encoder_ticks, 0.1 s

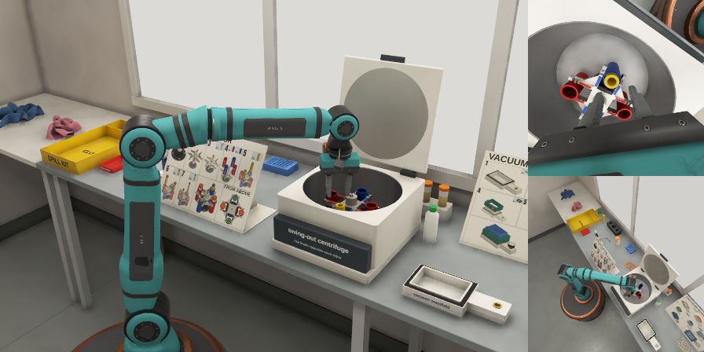R joints 34 1 93 2 86 -85, 572 -338 1010, 1 3 -100, -77 63 1, 45. Base. Camera -558 -1258 1773, 60 67 -44, 73 -68 -3
2436,2064,3106,2070,3023,1082,45,0,0,2048

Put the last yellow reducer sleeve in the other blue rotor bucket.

2379,2042,3097,2106,3043,1142,45,0,0,2048
